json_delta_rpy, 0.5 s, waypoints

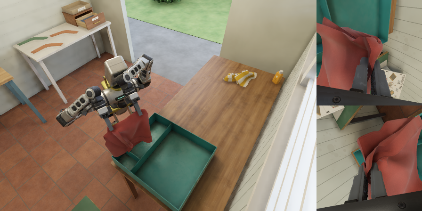R 484 -204 390, 67 -1 -75, -75 0 -67, 7. L 482 -27 390, 67 1 -75, 75 0 67, 8. Base. Camera 1115 -260 1180, -58 33 -74, 54 84 -5

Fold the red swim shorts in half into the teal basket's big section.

{"right": {"position": {"x": -0.5, "y": -1.5, "z": -0.2}, "rotation": {"roll": -0.1, "pitch": -0.1, "yaw": 0.0}, "grip": 0.05}, "left": {"position": {"x": -0.2, "y": 0.0, "z": 0.5}, "rotation": {"roll": -0.4, "pitch": -0.1, "yaw": -0.3}, "grip": 0.05}, "base": {"forward": 14.3, "left": 0.8, "turn_left": 12.2}}
